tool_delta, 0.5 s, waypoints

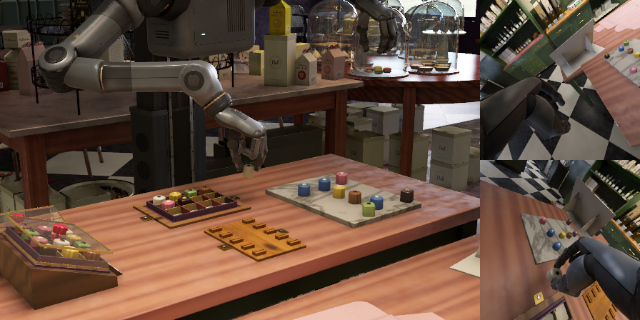R 15 427 1501, 2 100 0, 97 -2 -23, 9, tips 16 28 123, 25 62 125, 6 45 65, -13 42 58. L 354 216 1888, 0 100 0, -72 0 70, 32, tips 17 -23 124, 26 -71 125, 6 -71 124, -15 -72 121. Camera 506, 0 27 96, 100 1 0

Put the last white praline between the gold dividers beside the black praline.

R429415501501500518491t501506498i500494498m500500500r500500500 L500500500500500500500t500500500i500500500m500500500r500500500
